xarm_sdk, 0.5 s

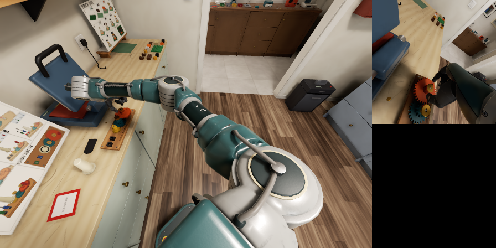R 699 -109 84, 1 1 -100, 56 -83 0, 21, tips 15 22 124, 15 72 125, 6 43 74, -10 41 65, -22 40 58. Base. Camera 111 -51 573, 45 -40 -80, -66 -75 0
arm.set_servo_cartesian([699.1, -109.2, 84.2, -179.9, -0.5, 34.0])
arm.set_gripper_position(186)
arm.move_thumb(14.9, 21.6, 123.9)
arm.move_index(15.4, 71.7, 125.1)
arm.move_middle(6.5, 43.4, 73.8)
arm.move_ring(-9.8, 41.1, 65.4)
arm.move_little(-21.7, 39.7, 58.3)
base.move(0.0, 0.0, 0.0)

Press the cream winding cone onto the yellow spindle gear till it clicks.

arm.set_servo_cartesian([677.6, -77.7, 106.7, -175.7, -8.1, 48.0])
arm.set_gripper_position(294)
arm.move_thumb(14.9, 13.3, 123.9)
arm.move_index(15.4, 79.8, 125.1)
arm.move_middle(6.5, 43.6, 73.8)
arm.move_ring(-9.9, 40.1, 65.8)
arm.move_little(-21.3, 38.7, 59.7)
base.move(-0.1, 0.0, 0.0)
